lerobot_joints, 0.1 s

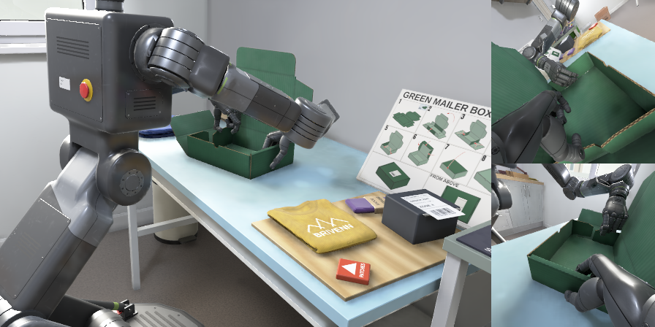R joints 62 29 -66 61 111 -88 -61, 448 -130 788, -45 5 -89, -5 100 8, 8, tips 15 33 124, 20 54 124, 4 58 123, -12 53 121, -28 60 109. L joints 48 29 -41 87 83 -77 -52, 482 88 825, 2 -12 -99, -4 99 -12, 27, tips 16 -18 107, 16 -76 107, 6 -44 74, -10 -41 66, -21 -39 60. Torso joints 262. Base. Camera -557 -943 1253, 70 63 -34, 68 -73 4
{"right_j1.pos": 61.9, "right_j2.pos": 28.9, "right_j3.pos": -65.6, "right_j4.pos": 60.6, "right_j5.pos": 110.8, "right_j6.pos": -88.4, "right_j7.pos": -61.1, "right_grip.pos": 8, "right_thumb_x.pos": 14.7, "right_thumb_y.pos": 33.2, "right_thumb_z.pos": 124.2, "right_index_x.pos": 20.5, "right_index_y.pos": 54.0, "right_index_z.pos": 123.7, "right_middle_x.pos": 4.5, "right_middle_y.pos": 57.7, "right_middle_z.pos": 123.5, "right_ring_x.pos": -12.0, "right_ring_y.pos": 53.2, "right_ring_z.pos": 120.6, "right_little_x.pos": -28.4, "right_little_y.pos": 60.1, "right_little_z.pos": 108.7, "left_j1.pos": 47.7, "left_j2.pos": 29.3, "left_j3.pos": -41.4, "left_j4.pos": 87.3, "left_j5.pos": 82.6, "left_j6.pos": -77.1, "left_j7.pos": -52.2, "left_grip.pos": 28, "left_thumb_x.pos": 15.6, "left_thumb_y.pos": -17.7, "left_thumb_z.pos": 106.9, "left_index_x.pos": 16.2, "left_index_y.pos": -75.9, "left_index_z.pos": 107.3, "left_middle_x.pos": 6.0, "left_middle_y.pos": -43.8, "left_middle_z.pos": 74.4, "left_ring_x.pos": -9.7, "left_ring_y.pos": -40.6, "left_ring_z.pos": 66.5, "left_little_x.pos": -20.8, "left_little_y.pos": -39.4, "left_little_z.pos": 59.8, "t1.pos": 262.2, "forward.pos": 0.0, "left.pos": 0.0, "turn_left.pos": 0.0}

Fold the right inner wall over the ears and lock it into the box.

{"right_j1.pos": 61.0, "right_j2.pos": 26.6, "right_j3.pos": -66.2, "right_j4.pos": 54.4, "right_j5.pos": 112.6, "right_j6.pos": -91.5, "right_j7.pos": -61.2, "right_grip.pos": 0, "right_thumb_x.pos": 16.4, "right_thumb_y.pos": 47.1, "right_thumb_z.pos": 120.1, "right_index_x.pos": 20.4, "right_index_y.pos": 51.8, "right_index_z.pos": 122.8, "right_middle_x.pos": 4.5, "right_middle_y.pos": 57.1, "right_middle_z.pos": 123.6, "right_ring_x.pos": -12.0, "right_ring_y.pos": 53.6, "right_ring_z.pos": 120.2, "right_little_x.pos": -27.2, "right_little_y.pos": 59.7, "right_little_z.pos": 108.6, "left_j1.pos": 46.6, "left_j2.pos": 31.3, "left_j3.pos": -39.9, "left_j4.pos": 92.3, "left_j5.pos": 84.0, "left_j6.pos": -77.6, "left_j7.pos": -49.4, "left_grip.pos": 29, "left_thumb_x.pos": 16.6, "left_thumb_y.pos": -17.4, "left_thumb_z.pos": 107.5, "left_index_x.pos": 15.7, "left_index_y.pos": -76.0, "left_index_z.pos": 108.1, "left_middle_x.pos": 6.0, "left_middle_y.pos": -43.7, "left_middle_z.pos": 73.7, "left_ring_x.pos": -9.8, "left_ring_y.pos": -40.7, "left_ring_z.pos": 66.6, "left_little_x.pos": -20.5, "left_little_y.pos": -39.4, "left_little_z.pos": 59.8, "t1.pos": 261.3, "forward.pos": 0.0, "left.pos": 0.0, "turn_left.pos": 0.0}
